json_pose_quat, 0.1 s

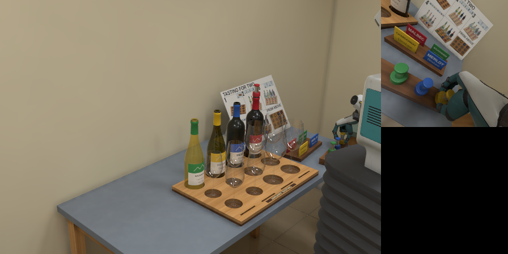R 568 -453 52, 0 0 -100, 95 31 0, 24, tips 15 25 124, 25 64 125, 7 65 125, -10 40 60, -21 40 54. Base. Camera -849 1214 989, 80 -46 -39, -50 -87 0
{"arm": {"position": [0.568, -0.453, 0.052], "rotation": [0.000, -0.589, -0.808, -0.002], "gripper": 0.024, "thumb": [0.015, 0.025, 0.124], "index": [0.025, 0.064, 0.125], "middle": [0.007, 0.065, 0.125], "ring": [-0.010, 0.040, 0.060], "little": [-0.021, 0.040, 0.054]}, "base": [0.000, 0.000, 0.000]}

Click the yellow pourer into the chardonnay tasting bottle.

{"arm": {"position": [0.569, -0.449, 0.072], "rotation": [0.001, -0.588, -0.809, -0.002], "gripper": 0.009, "thumb": [0.019, 0.062, 0.108], "index": [0.021, 0.043, 0.117], "middle": [0.005, 0.046, 0.116], "ring": [-0.010, 0.040, 0.058], "little": [-0.021, 0.040, 0.053]}}
